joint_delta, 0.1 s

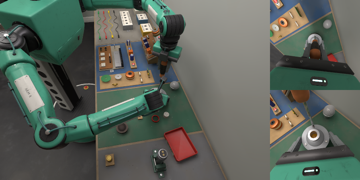R joints 68 36 -72 82 106 -63 -54, 673 -89 852, 1 70 -72, 100 -2 -1, 98. L joints 97 5 -86 65 94 -97 141, 673 -44 1007, 0 1 -100, 99 -16 0, 29. Torso joints 560. Base. Camera 709 -579 1497, -19 59 -78, 95 32 0

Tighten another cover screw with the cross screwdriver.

R499499501499501502499490 L494498505496496497383471 B500500500
